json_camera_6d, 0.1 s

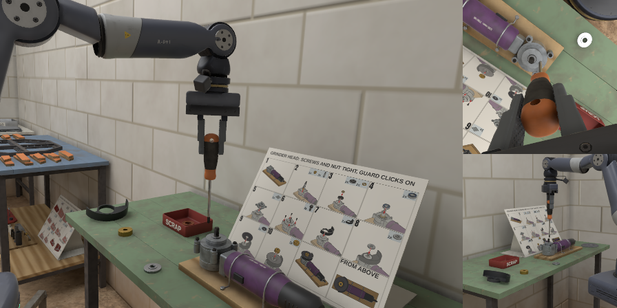R -44 -12 758, -5 98 17, -100 -3 -9, 31. Camera 411, 6 -98 -17
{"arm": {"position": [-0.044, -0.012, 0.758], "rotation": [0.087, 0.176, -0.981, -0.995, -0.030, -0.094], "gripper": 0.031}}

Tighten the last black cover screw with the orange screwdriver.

{"arm": {"position": [-0.059, 0.004, 0.763], "rotation": [0.490, 0.169, -0.855, -0.870, 0.042, -0.491], "gripper": 0.000}}
